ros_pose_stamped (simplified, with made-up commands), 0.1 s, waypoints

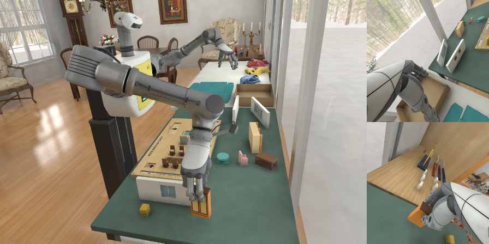R 515 -582 123, 0 0 -100, -17 -99 0, 18, tips 16 34 134, 26 68 135, 6 68 135, -11 44 64. L 473 539 236, 0 0 -100, -87 50 0, 104, tips 9 10 133, 25 -112 135, 7 -113 135, -11 -113 131. Base. Camera 645 -1125 596, -26 87 -41, 96 25 -8
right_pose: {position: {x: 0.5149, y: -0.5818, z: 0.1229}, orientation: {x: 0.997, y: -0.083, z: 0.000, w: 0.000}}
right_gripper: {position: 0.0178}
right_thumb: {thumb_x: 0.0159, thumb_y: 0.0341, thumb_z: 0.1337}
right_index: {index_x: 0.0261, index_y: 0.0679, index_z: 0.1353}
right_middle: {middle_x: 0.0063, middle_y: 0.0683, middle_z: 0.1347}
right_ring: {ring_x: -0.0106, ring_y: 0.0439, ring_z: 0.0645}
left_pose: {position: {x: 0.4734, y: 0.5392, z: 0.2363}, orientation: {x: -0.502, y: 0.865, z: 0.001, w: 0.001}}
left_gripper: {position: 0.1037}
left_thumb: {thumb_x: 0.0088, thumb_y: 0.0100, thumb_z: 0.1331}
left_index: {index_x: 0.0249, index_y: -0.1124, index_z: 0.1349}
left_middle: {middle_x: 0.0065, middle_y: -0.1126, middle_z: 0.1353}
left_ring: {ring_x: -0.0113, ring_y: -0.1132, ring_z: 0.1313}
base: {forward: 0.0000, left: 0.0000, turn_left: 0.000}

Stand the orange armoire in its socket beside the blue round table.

right_pose: {position: {x: 0.5223, y: -0.5421, z: 0.1904}, orientation: {x: 0.997, y: -0.078, z: 0.000, w: 0.002}}
right_gripper: {position: 0.0034}
right_thumb: {thumb_x: 0.0181, thumb_y: 0.0598, thumb_z: 0.1236}
right_index: {index_x: 0.0237, index_y: 0.0532, index_z: 0.1303}
right_middle: {middle_x: 0.0066, middle_y: 0.0559, middle_z: 0.1294}
right_ring: {ring_x: -0.0106, ring_y: 0.0450, ring_z: 0.0615}
left_pose: {position: {x: 0.4733, y: 0.5399, z: 0.2359}, orientation: {x: -0.506, y: 0.863, z: 0.001, w: -0.001}}
left_thumb: {thumb_x: 0.0088, thumb_y: 0.0099, thumb_z: 0.1331}
base: {forward: -0.0002, left: -0.0003, turn_left: 0.000}
